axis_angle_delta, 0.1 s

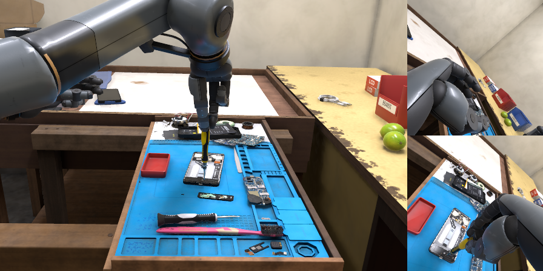R 726 -148 129, 4 -1 -100, 56 83 1, 3, tips 16 35 123, 24 57 125, 6 54 125, -14 43 56. L 549 23 160, 89 -45 -2, -45 -89 -5, 43, tips 17 -17 124, 26 -76 125, 6 -76 125, -13 -40 67. Camera 451 -746 353, 39 85 -36, 91 -40 3

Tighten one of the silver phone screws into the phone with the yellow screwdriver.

right position: -0.1 0.2 0.1; rotation: 0.02 0.01 1.00 18.5; gripper: 0.0; thumb: 0.1 1.0 -0.3; index: 0.0 -0.7 -0.3; middle: 0.0 -0.5 -0.2; ring: 0.0 0.0 0.0
left position: 0.0 0.0 0.0; thumb: 0.0 0.0 0.0; index: 0.0 0.0 0.0; middle: 0.0 0.0 0.0; ring: 0.0 0.0 0.0
